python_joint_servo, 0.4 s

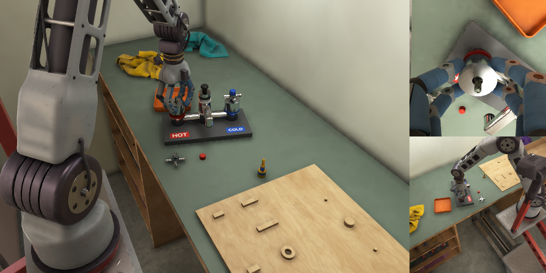R joints -43 28 111 0 41 23, 659 350 96, -1 0 -100, 94 34 -1, 31, tips 19 -24 146, 18 23 146, -18 23 146, -18 -23 146. Torso joints 393. Base. Camera 348 -484 690, 34 69 -64, 90 -44 -1
arm.servo_j([-0.756, 0.494, 1.940, 0.004, 0.715, 0.410])
arm.gripper.move(0.031)
arm.move_thumb(0.019, -0.024, 0.146)
arm.move_index(0.018, 0.023, 0.146)
arm.move_middle(-0.018, 0.023, 0.146)
arm.move_ring(-0.018, -0.023, 0.146)
torso.move(0.393)
base.move(0.000, 0.000, 0.000)

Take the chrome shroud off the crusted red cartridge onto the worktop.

arm.servo_j([-0.754, 0.370, 1.869, 0.004, 0.908, 0.413])
arm.gripper.move(0.016)
arm.move_thumb(0.019, -0.015, 0.143)
arm.move_index(0.018, 0.009, 0.142)
arm.move_middle(-0.018, 0.010, 0.142)
arm.move_ring(-0.018, -0.010, 0.142)
